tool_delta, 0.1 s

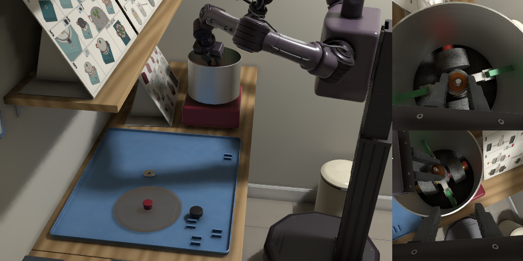R 182 671 1749, -33 93 17, 47 1 88, 52. L 75 767 1750, 23 85 48, 90 0 -44, 27. Base. Camera 1008, 0 52 85, 100 -1 0

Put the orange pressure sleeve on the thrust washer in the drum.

R500500500 L497500504500500500473 B500500500
